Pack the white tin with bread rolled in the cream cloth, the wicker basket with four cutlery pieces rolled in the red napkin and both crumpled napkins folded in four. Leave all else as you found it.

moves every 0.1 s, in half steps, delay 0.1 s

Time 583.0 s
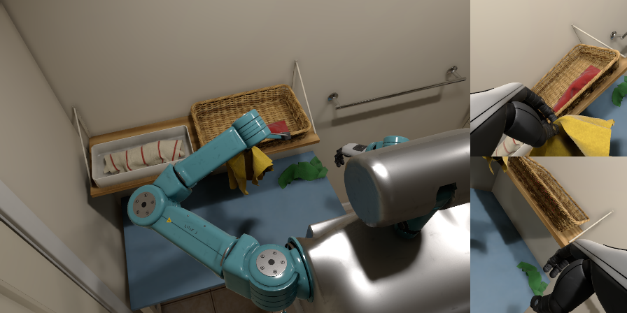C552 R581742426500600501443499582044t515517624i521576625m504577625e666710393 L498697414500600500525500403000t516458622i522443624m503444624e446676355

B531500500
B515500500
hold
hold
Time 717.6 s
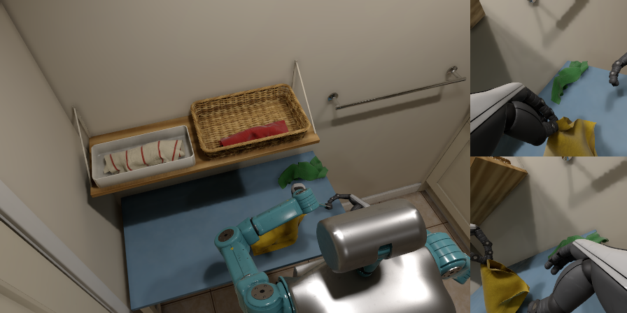C552 R589825429405522477476497597059t515510625i521584625m504584625e669791357 L549802424500600499511499401000t517454621i521444625m504450623e487771369

R490502497496498507500 L495474482500492500500e496488507
R490502497498498506500 L494478486500494500500e493480510
L496486491m501507496e493484509
R498500499499500502500 L499496498499498502500i498526487
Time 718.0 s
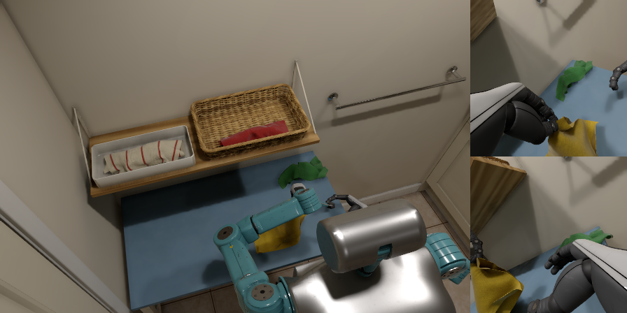C552 R587825428405518475475498597059t515510625i521584625m504584625e667792357 L548797421500600500516500401000t517453622i521444625m504450623e486769371

hold
L500500500
hold
hold
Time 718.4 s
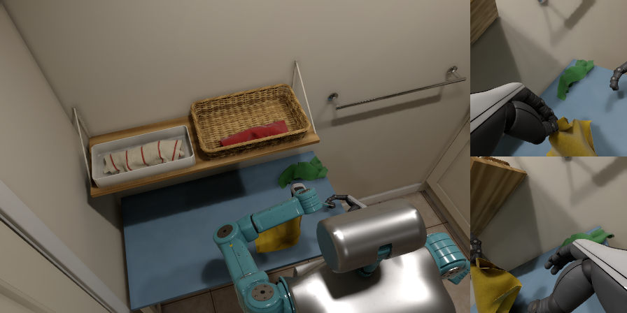C552 R587825428405517475475498597059t515510625i521584625m504584625e667792357 L548797420499600499516499401000t517453622i521444626m505450623e486768371

hold
hold
hold
hold
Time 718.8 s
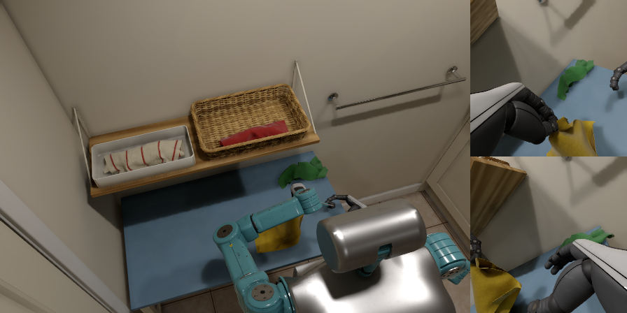C552 R587825428405517475475498597059t515510625i521584625m504584625e667792357 L548796420499600499516499401000t517453622i521444626m505450623e486768371

hold
hold
hold
hold
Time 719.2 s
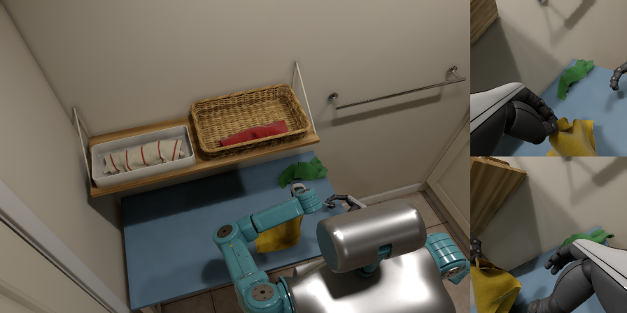C552 R587825428405517475475498597059t515510625i521584625m504584625e667792357 L548797420499600499516499401000t517453622i521444626m505450623e486768371

hold
hold
hold
hold
hold
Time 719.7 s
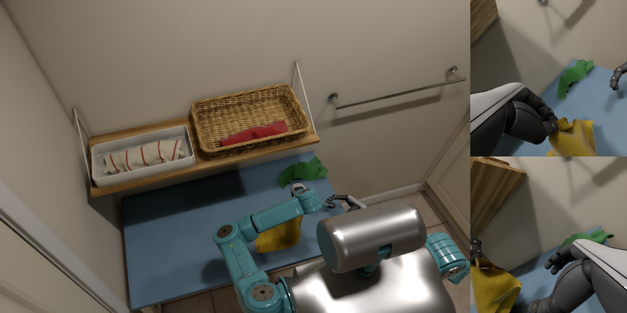C552 R587825428405517475475498597059t515510625i521584625m504584625e667792357 L548797420499600499516499401000t517453622i521444626m505450623e486768371

hold
hold
R502496507500496500500 L504494501501508498500
R505490512500492500500t500499500i500501500 L510486503501516498500
R506486516498490499500 L512482503500522500500
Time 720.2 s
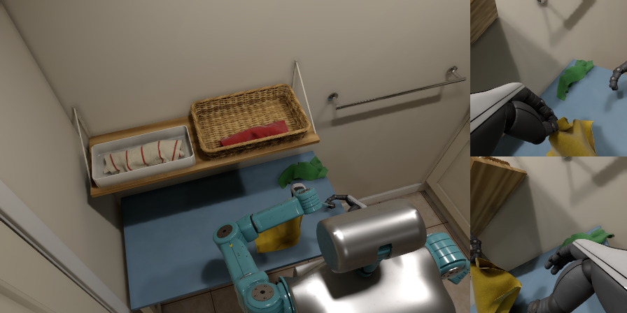C552 R588824429405517474473498596059t515510625i521584625m504584625e667792359 L549796420500600499512499401000t517453622i521444626m505450623e486768371

R504486516498488499500m500501500 L512480503500526500500
R506484516499486502500 L514476502501528498500
R507480519499484502500t500499500i500501500m500501500 L516474502501530498500
R509478521498482501500 L518474503500532500500
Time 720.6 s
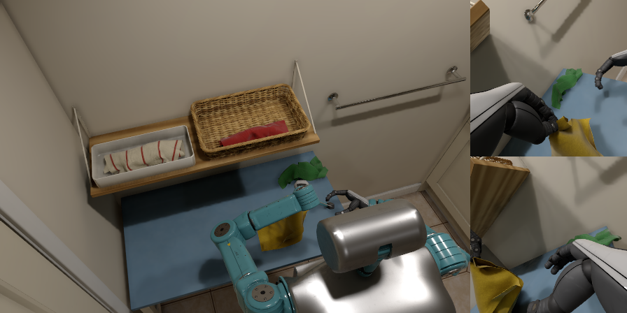C552 R589821432408516465464499593061t515509625i522585625m504585625e667790366 L552791421500600500494500400000t516454622i521444626m505449623e484765372

R508478523498482499500t500499500m500501500 L517474505500534500500m499508496
R509480521498484499500 L517474505501534498500
R507482521499484502500 L515474504501532498500
R505484518499486502500 L514476502500530500500t504471483
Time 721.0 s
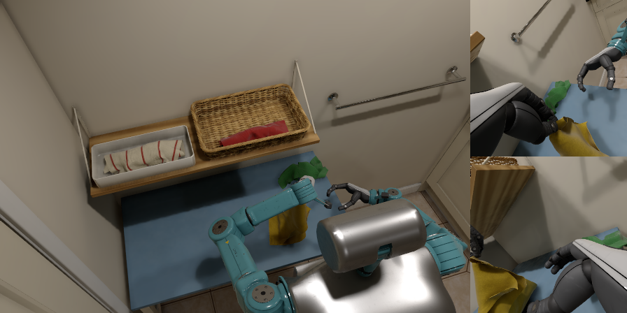C552 R591816436413515453453500588062t515508625i522585625m504586625e664787375 L555786422500600500470500405000t516453622i521444626m503449623e483761373

R505484518500488500500t500499500i500501500m500501500 L512478503500526500500
R506484514498488499500 L512482503501524498500
R505486512498490499500 L510484501501520498500
R502492507500494500500 L506490502500512500500
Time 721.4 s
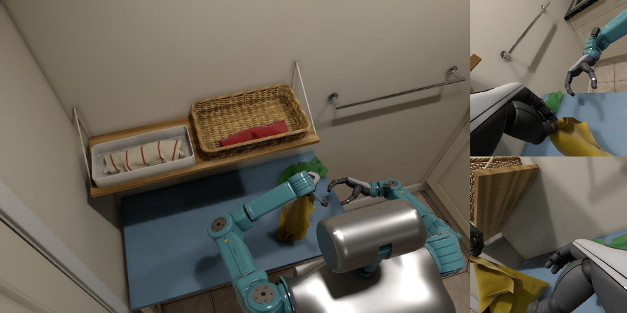C552 R592813439417514445445500583063t515508625i522586625m504586625e662784381 L558781422501600500452500412000t515453622i521444625m503449623e483759374

hold
hold
hold
hold
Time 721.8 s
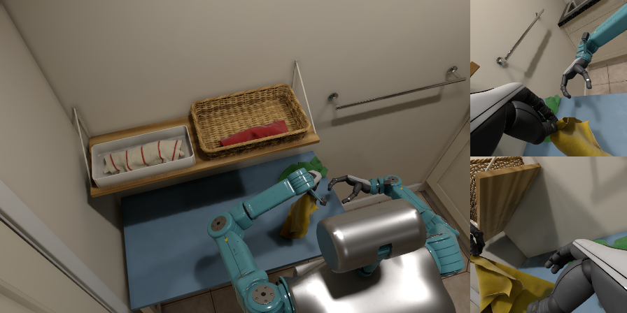C552 R593812440418515444443500583064t515508625i522586625m504586625e661784382 L558780422501600500449500414000t515453622i521444625m503449623e483759375

hold
hold
hold
hold
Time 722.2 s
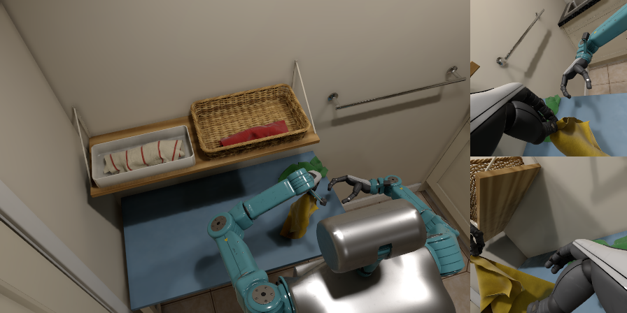C552 R592812440418515444444500583064t515508625i522586625m504586625e661784382 L558781422501600500449500414000t515453622i521444625m503449623e483759375

hold
hold
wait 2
R484496500498492501500
R465492499497484503500i500499500
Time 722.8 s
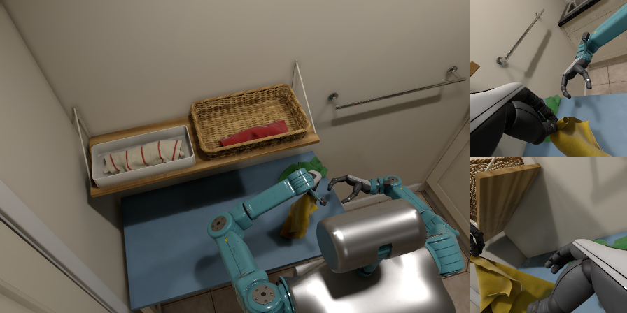C552 R591812440419514443442501581064t515508625i522586625m504586625e660784383 L558781422501600500449500414000t515453622i521444625m503449623e483759375

R455490498496480505500i499500500
R454492495496478505500
R452492493496478505500t501504500i500497500m500498500
R452490493497480503500t500501500i500499500m500499500
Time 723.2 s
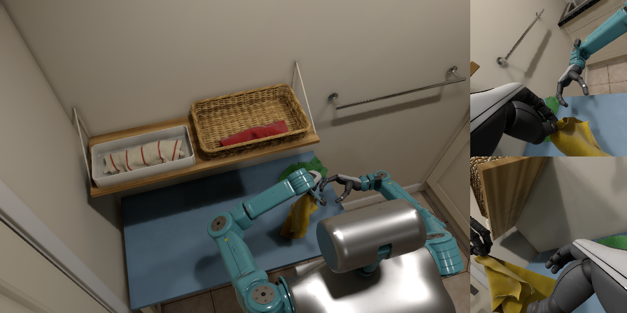C552 R581810438430509429429500570061t515509625i521584625m504586625e650783391 L558781422500600500449500414000t515453622i521444625m503449623e483759375

R453492491497484503500t500503500i500498500m500498500
R456494488498488501500t500499500i500501500m500499500
R461498485
R465500484t500499500
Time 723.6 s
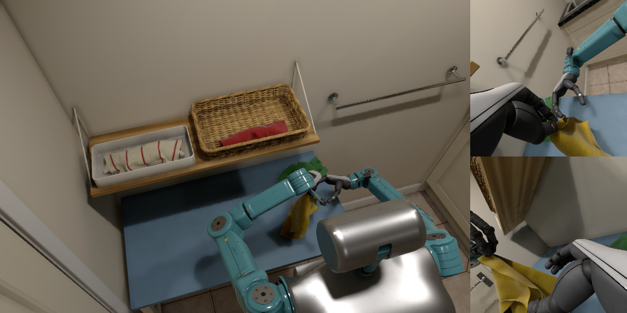C552 R573809436435507424424500565060t515509625i521585625m504585625e643783394 L558781422501600500449500414000t515453622i521444625m503449623e483759375

R470500481
R472500480
R479502480
R484502477
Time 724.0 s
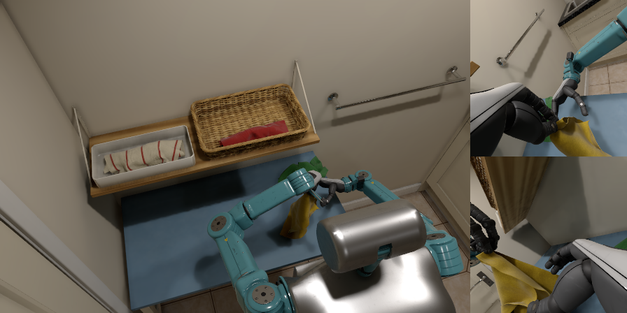C552 R567809432435507424424500565061t515509625i521585625m504585625e644785391 L558781422501600500449500414000t515453622i521444625m503449623e483759375

R489502478e503514480
R493502479i500499500e503512482
R495502480e508510486
R497504482
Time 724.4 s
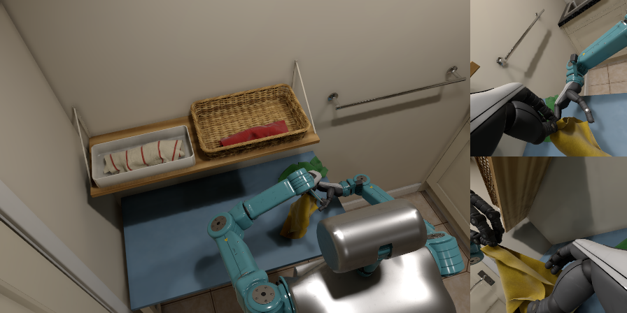C552 R565809427435507424424500565061t515509625i521584625m504585625e645788387 L558781422501600500449500414000t515453622i521444625m503449623e483758375

hold
hold
R500500500
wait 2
R501500498
R499500498t500507500i500495500m500497500
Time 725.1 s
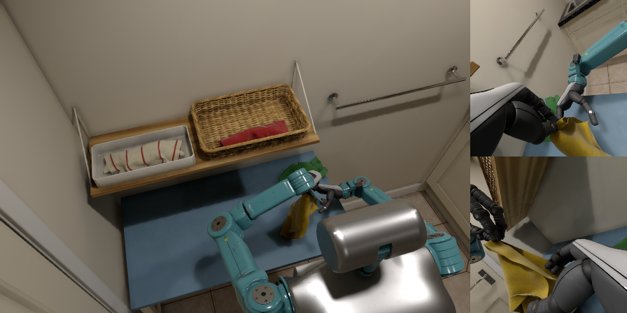C552 R565810426435507424424500565060t515509625i521584625m504585625e646788386 L558781422501600500449500414000t515453622i521444625m503449623e483758375

Rt500501500i500498500m500498500
R499498498t500504500i500495500m500495500
R499498498499498502500t500503500i500495500m500495500
R499498498t500506500i500495500m500495500
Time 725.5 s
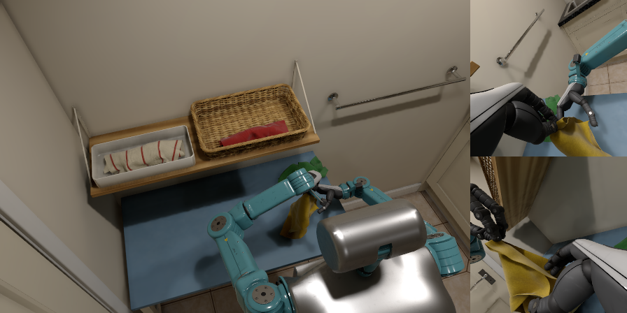C552 R565810425435507424424500565051t515513625i521579625m504580625e646788386 L558781422501600500449500414000t515453622i521444625m503449623e483758375

Rt500504500i500495500m500495500
R498500499t500504500i500495500m500495500
Rt500504500i500495500m500495500
Rt500504500i500496500m500495500
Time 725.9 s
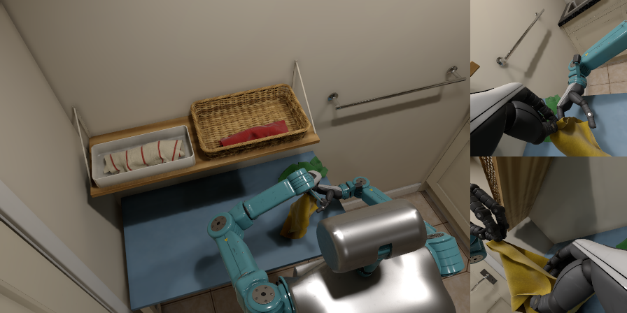C552 R564809425436506424424500565039t515519625i521572625m504573625e646788386 L558781422501600500449500414000t515453622i521444625m503449623e483758375

R501500498t500505500
Rt501513497i500491498m500496499
Rt502525493i500483496m500492498
Rt502523493i500484496m500492498
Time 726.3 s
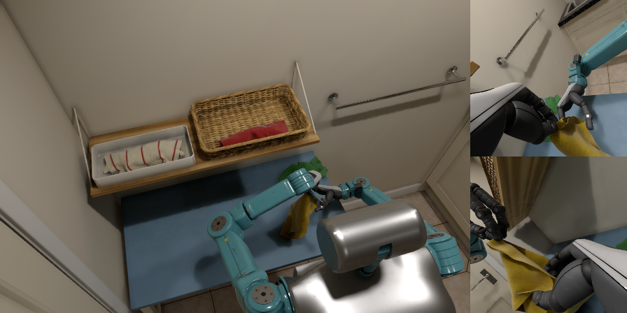C552 R564809425436506424424500565016t516533622i521562624m504567624e646788386 L558781422501600500449500414000t515453622i521444625m503449623e483758375

Rt501515495i499489497m500493498
Rt500503500i500496500m500496500
R498500499
Rt500501501m500498501
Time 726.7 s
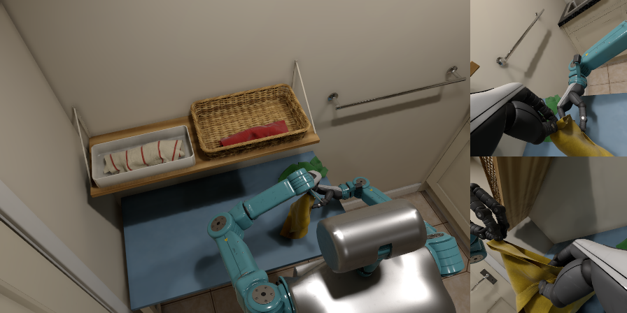C552 R564809425436506424424500565002t516542620i521556623m504561623e646788386 L558781422501600500449500414000t515453622i521444625m503449623e483758375

Rt500505499i499494498m500496500
Rt500503500i499495499
Rt501509497i499491497m500495499
hold
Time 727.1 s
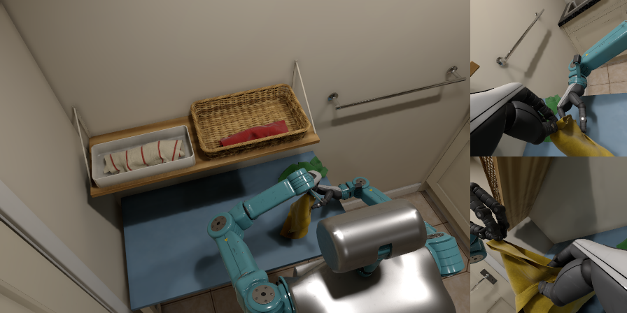C552 R564809425436506424424500565000t516542621i520556624m504557624e646788386 L558781422501600500449500414000t515453622i521444625m503449623e483758375

Rt502517493i500486494m500494498
Ri500485494
Rt503525487i499480491m501491496
Rt504527486i497479490m501490496
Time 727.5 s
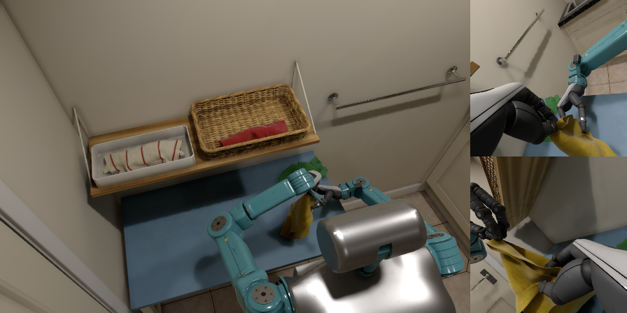C552 R564809425436506424424500565000t515542622i521555624m504555624e646788386 L558781422501600500449500414000t515453622i521444625m503449623e483758375

Rt505528485i498478489
Ri500477489m500491496
Rt505529484i498476488m500490495
hold
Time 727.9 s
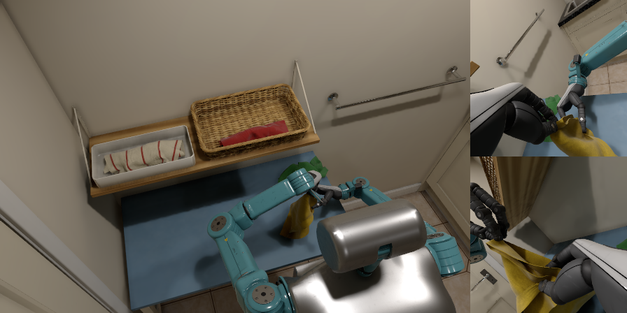C552 R564809425436506424424500565000t515542622i521555625m504554624e646788386 L558781422501600500449500414000t515453622i521444625m503449623e483758375

Rt505530484m501490495
Ri498476488
hold
hold
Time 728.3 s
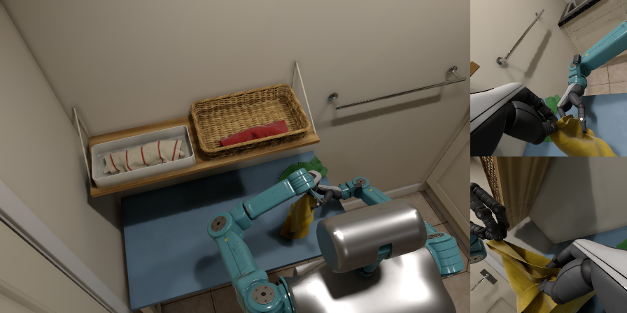C552 R564809425436506424424500565000t515542622i522555625m506554624e646788386 L558781422501600500449500414000t515453622i521444625m503449623e483758375

hold
Rm499489494
Ri497475487
Rt505531483
Rm501489495
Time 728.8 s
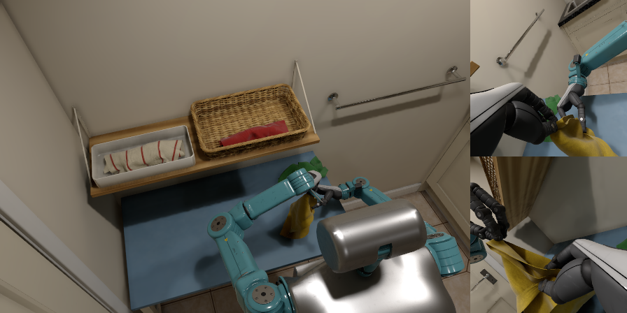C552 R564809425436506424424500565000t515542622i522554625m504553624e646788386 L558781422501600500449500414000t515453622i521444625m503449623e483758375

hold
hold
hold
R500490500505504495500 L494494498499496496500
R500480500508506492500 L487486496496490493500
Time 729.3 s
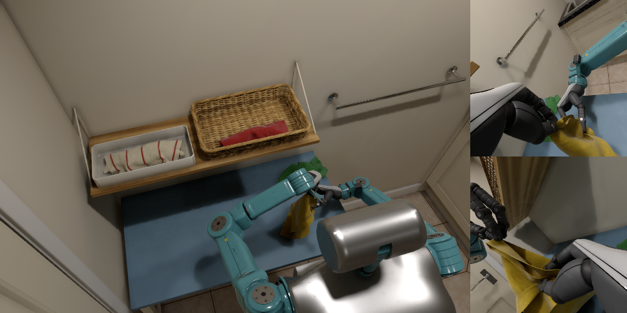C552 R564809425435508425424500565000t516542622i522554625m505553624e647788386 L558780422502600500450501413000t515453622i521444625m503449623e482759374

R501476498511508491500 L483484495494486490500e483494495
R499474498511508489500 L481484495494486490500
R497472497513510489500 L479482494495486488500
R493470496513510489500e549462512 L477482494493486488500
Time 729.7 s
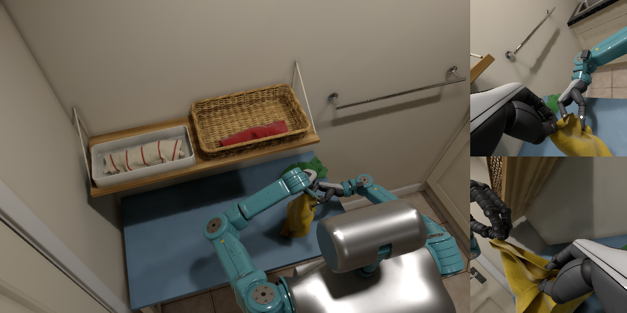C552 R564804425432520430428500570000t516542622i522554625m505553624e655786384 L554777421510599496459501409000t515453622i521444625m503450623e478758373

R491468495514510487500e558434531 L473482492493486488500
R490464497514510485500e559412543 L469482491493484488500
R487464494515510483500e549398549 L468480489494482486500
R486462492516512481500e537388552 L463480490496480484500
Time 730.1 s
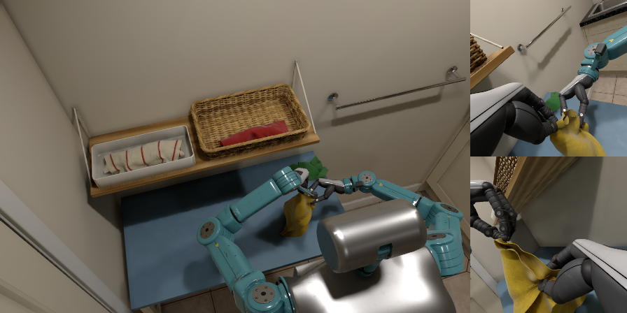C552 R561797424430534438433499575000t516542622i522554625m505553624e666769392 L549772419520598493470500405000t515453622i521444625m503450623e473759370

R486464492514512481500e521382550 L463482490496482484500
R486466492513510483500e506380547 L464484488496482486500
R483464493513510483500e492378543 L462484487497482487500
R483464493514510481500 L460486487498482485500
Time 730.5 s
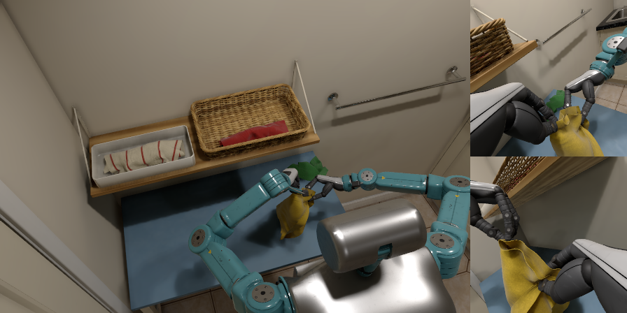C552 R558790423430549448440499580000t516542622i522554625m505553624e669744402 L541769417531595495483500401000t515453622i521444625m503450623e467761364

R479460492514510479500 L458486486498482485500
R475458491515512477500 L452484485498480485500
R472456490513514475500 L449484484500480484500
R467454491514512473500 L445486482500480484500
